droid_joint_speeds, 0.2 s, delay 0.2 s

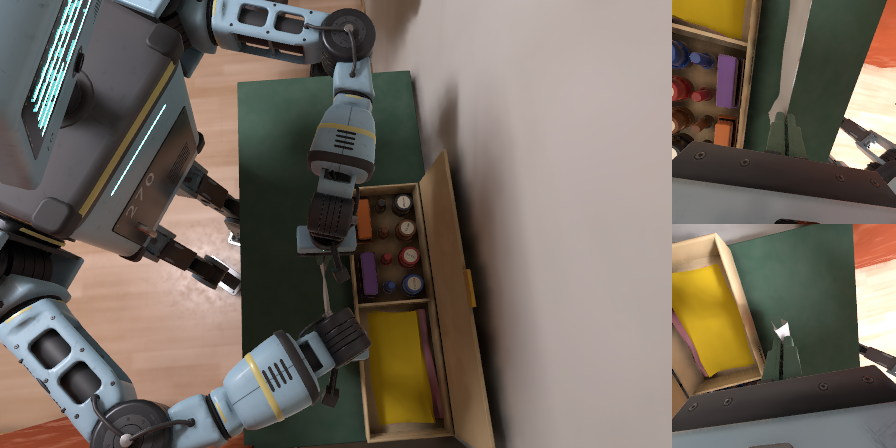R joints 108 25 -104 81 -90 88 -62, 535 -181 161, -3 -19 -98, -89 -45 11, 2. L joints 102 18 -97 96 91 -72 15, 442 -6 158, -1 -20 -98, -89 -44 10, 2. Torso joints 491. Base. Camera 532 -149 1039, -10 25 -96, 92 39 0

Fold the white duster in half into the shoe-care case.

[-0.01, -0.02, 0.00, -0.05, 0.00, 0.00, -0.03, 1.00, -0.01, -0.01, 0.00, -0.03, 0.01, 0.00, -0.03, 1.00, 0.000, -0.001, 0.001, 0.00]
